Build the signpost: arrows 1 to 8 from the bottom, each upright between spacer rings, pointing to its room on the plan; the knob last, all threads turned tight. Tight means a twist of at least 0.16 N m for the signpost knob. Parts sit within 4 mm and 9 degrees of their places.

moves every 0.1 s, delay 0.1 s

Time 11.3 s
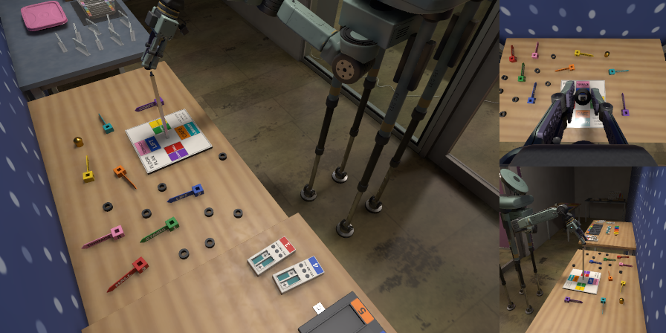C550 R422648484451582470448500586028e521629551

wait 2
R501504501
R501509501
R501513501
R500513501
R500513500e502503504
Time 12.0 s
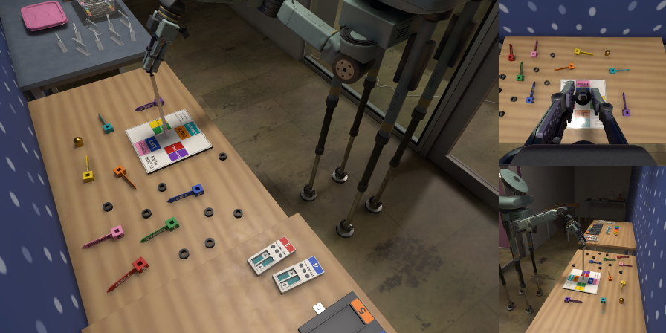C550 R422651485451582470448500586028e521631553

R500513500
R500513500
R500515500
R500520500
R500527500
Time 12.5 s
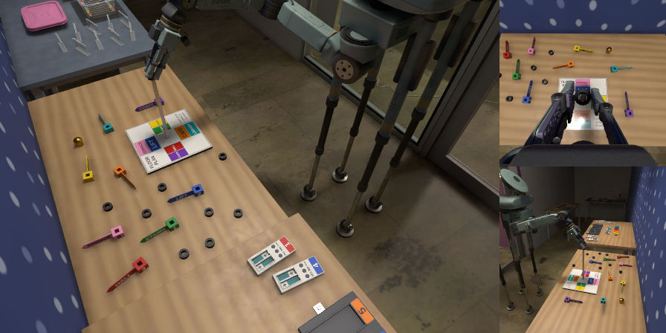C550 R422659485451582470448500586028e522634554

R500539500e501516509
R500548500e501518509
R500555500e502522510
R500556500
R500557500
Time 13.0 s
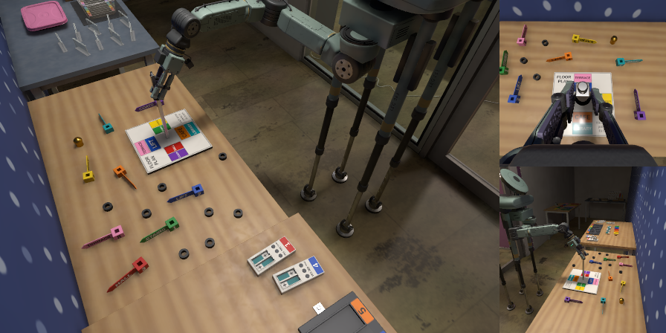C550 R422681485451582470448500586028e522642558

R500557500e499528505
R500557500e500525504
R500555501e499525502
R501554501e500527502
R501550500
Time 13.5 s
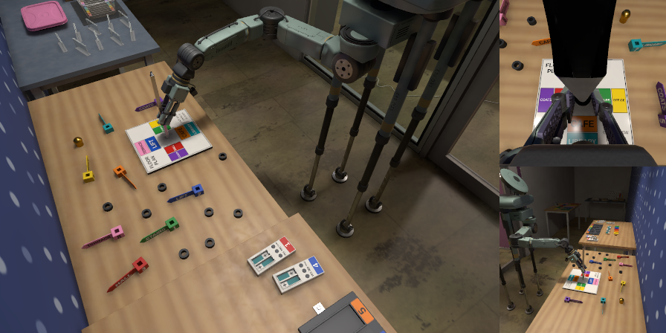C550 R422710485451582470448500586028e522656561

R500539500
R500528500
R500517500e500507499
R500510500500500500517e499501499
R500504501e500500500
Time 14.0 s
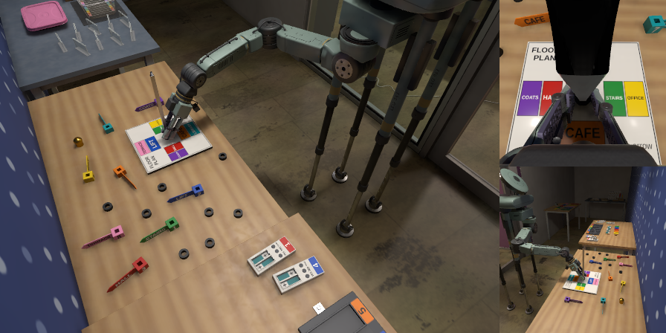C550 R422726485451582470448500586028e521667561

hold
R500500500
hold
hold
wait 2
R504497502
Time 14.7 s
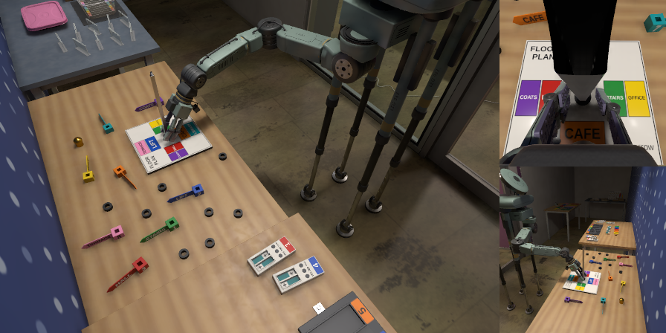C550 R422727485451582470448500586045e521667560

R509494505
R515489510
R519487513500500500503
R520487509e513489516
R519489501
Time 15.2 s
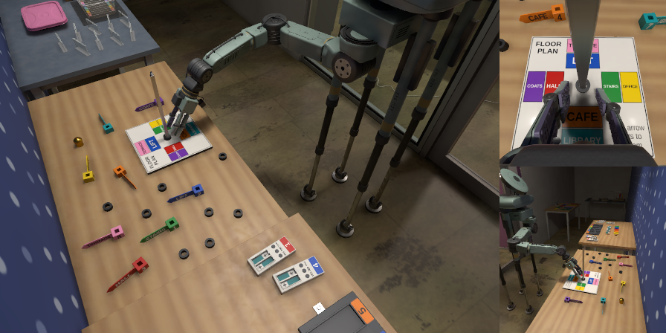C550 R429722489451582470448500586047e526665565

R519491486
R521491474500499500500
R523490460e489491489
R523490452500498500500e485490485
R521490446e478491476
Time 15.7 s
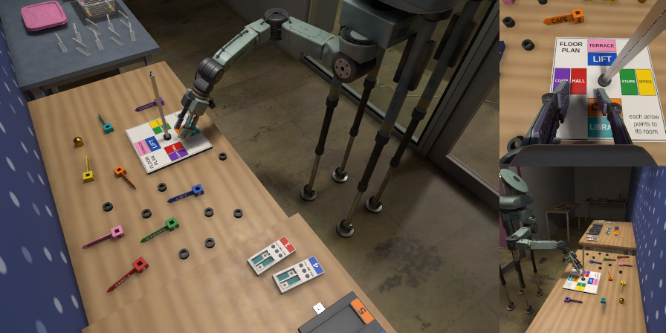C550 R439717477451582470447500585048e527660566

R516490444500497499500e475494471
R507492443e471495463
R499496442500498500500e471499459
R494499441500498500500e472500455
R492503442500498500500e474504452
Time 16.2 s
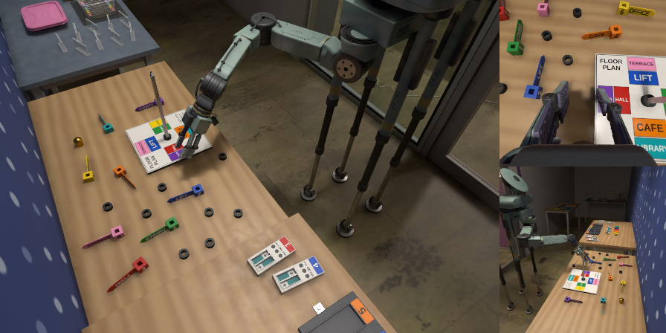C550 R443713448452582468444500583048e514657551

R492505442500498500500e477503450
R494507442e480504448
R496508440499499501500e483507447
R498508442499499501500e487506448
R501509442e490507447
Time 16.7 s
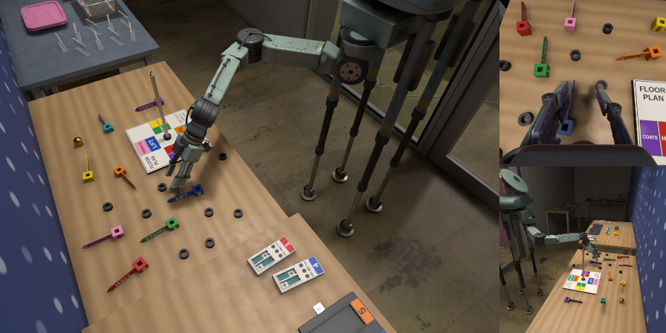C550 R440716418453582467442500582048e502659525

R502510443500499500500e493507447
R503509449
R503508459500499501500
R502506471
R501505481
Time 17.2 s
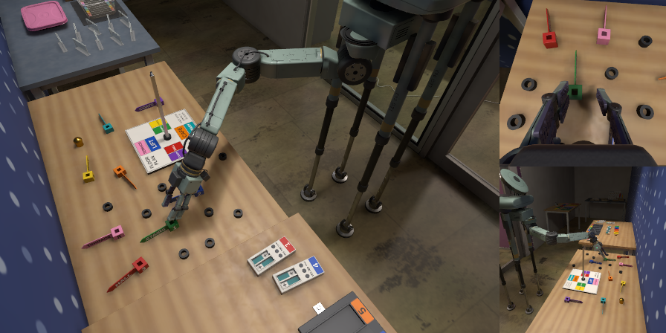C550 R441721392454582467441500581048e499663499

R500504491
R500502496
R500501499
hold
hold
hold
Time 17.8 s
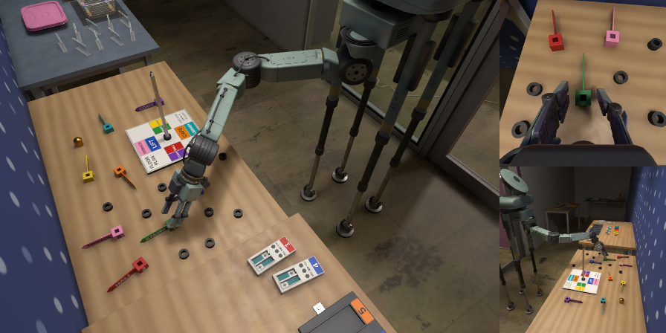C550 R441722388454582466441500581048e499664494

R500505500
R500510501
R500516501e500505499
R500517501e501505501
R500513500
R500507500500500500475
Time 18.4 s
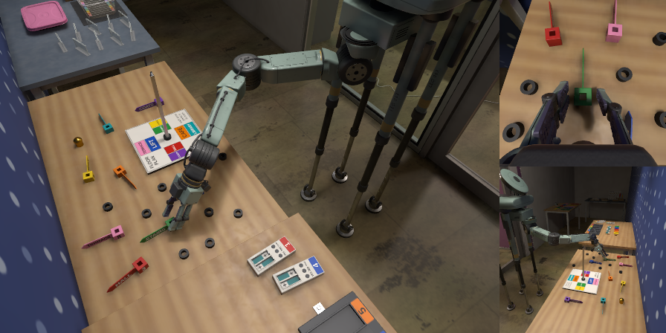C550 R441728389454582466441500581048e499666494

R500504500
R500502500
hold
hold
hold
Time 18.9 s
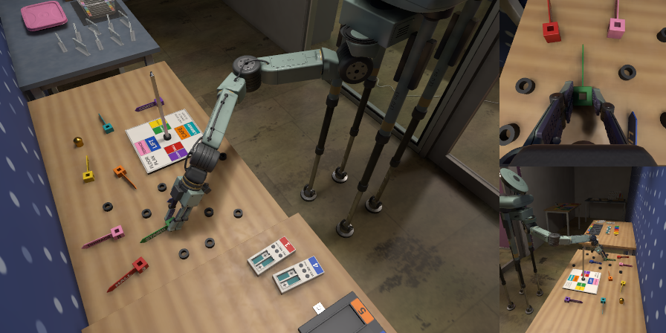C550 R441730389454582466441500581032e499667494

R500495500
R500489500
R500479501
R500470503500502500500
R501460508500505500500
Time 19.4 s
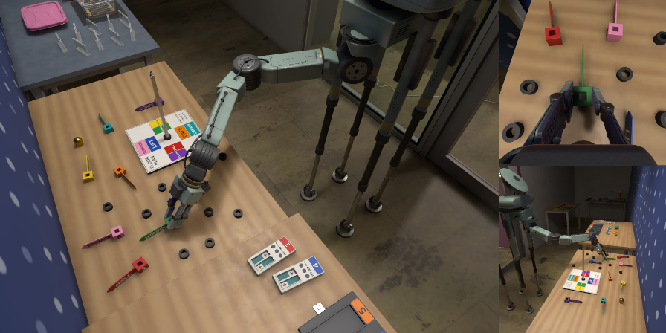C550 R441726389454582466441500581031e499666494

R502453512500508500500e500471507
R503451516500512500500e501467509
R504450519500515500500e502467507
R504451520500515500500e502471506
R505461519500514499500e503476505
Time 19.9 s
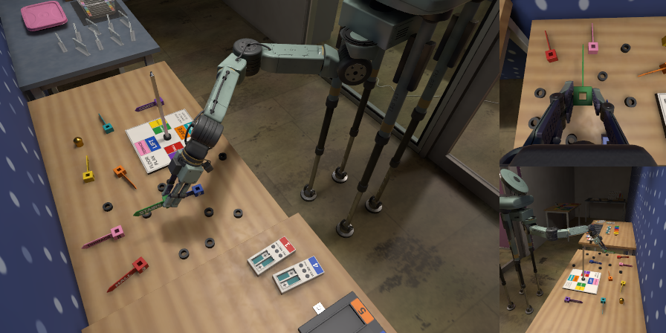C550 R442703395448582474455500589031e499652498

R503470516500512499500
R503476512500510500500
R502483509501507500500
R501490505501504500500
R500496502500502500500
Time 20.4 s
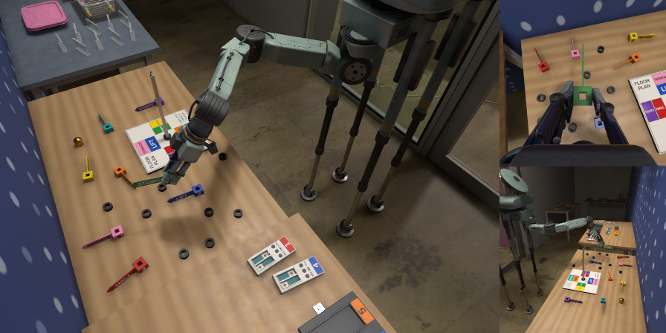C550 R444688403445582484472500596031e500643500

hold
hold
hold
B501501499
B503505494
B506511487
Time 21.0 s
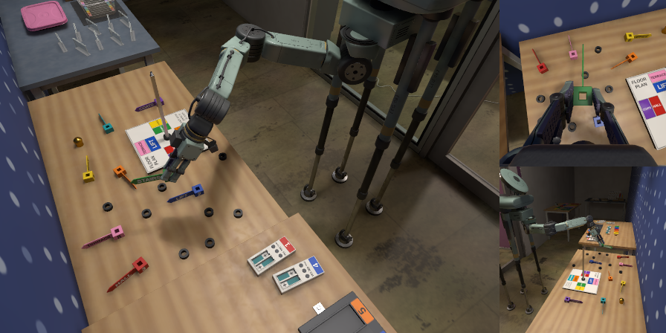C550 R443686404445582485475500597031e500643500

B510518480
B513523474
R500500500 B517528468
B520533462
B522537458
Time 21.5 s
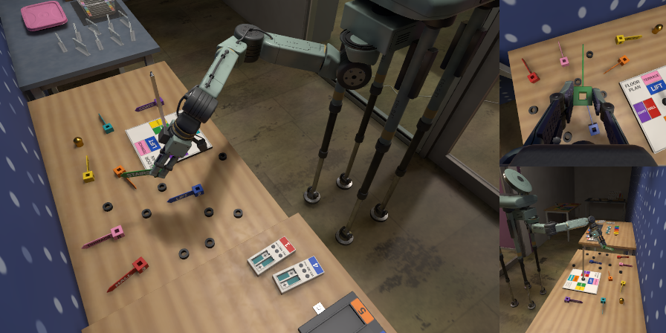C550 R434686408444582490483500599031e499643499

B524539454
B525541452
B527543449
B527544448
B527543449
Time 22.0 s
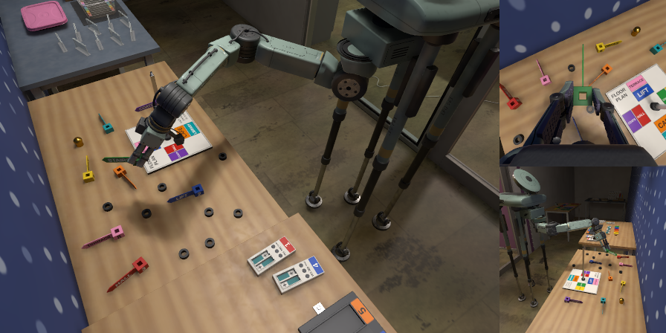C550 R415687420443582501501500600031e496643498

B526543450
B525540453
B523537457
B521534460
B518530465
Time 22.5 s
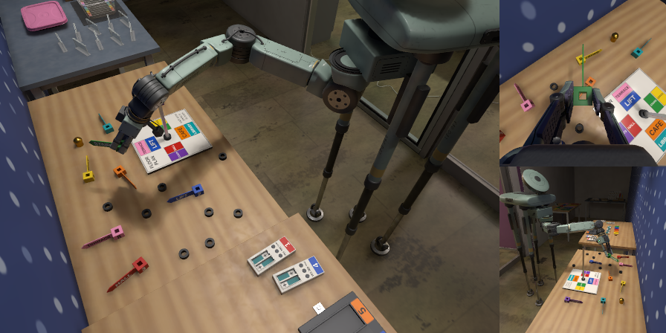C550 R401687433444582509516500599031e493643498

B514525471
B511520477
B508514484
B505508491
hold
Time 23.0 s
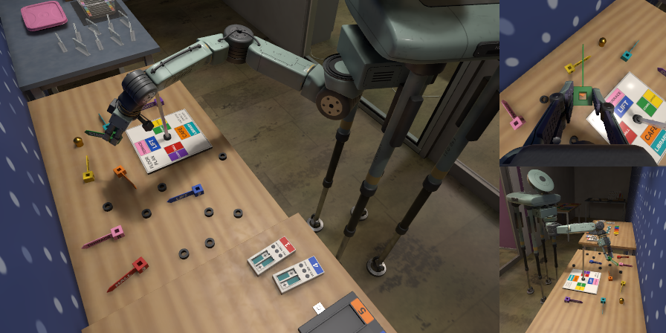C550 R395687441445582514525500597031e491643498

hold
hold
hold
hold
R500496501500501500500
R500490502500502500500
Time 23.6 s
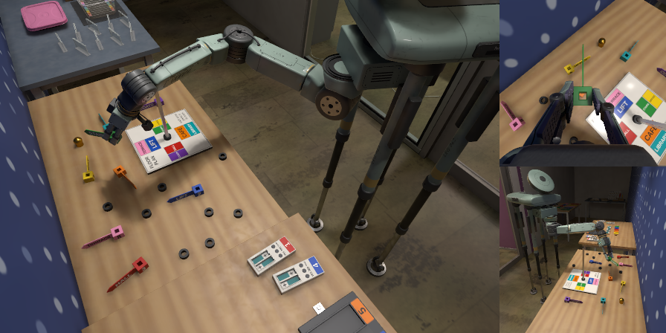C550 R394687442445582514525500597031e491643498

R501481503500504500500
R503474506500507500500
R505466511500510500500e503480495
R508460516500512500500e504477495
R512456523501515500500e508474498
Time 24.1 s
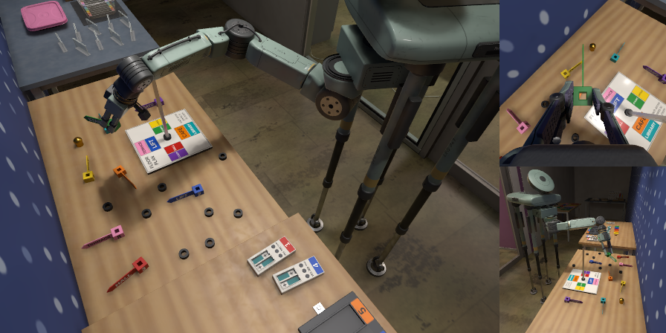C550 R396672446447582522538500592031e492635496

R517456529501518500500e510474500
R521460534500519500500e513476505
R524464537500520500500e515478508
R527470540500520500500e516481511
R528476541500520499500e517484513
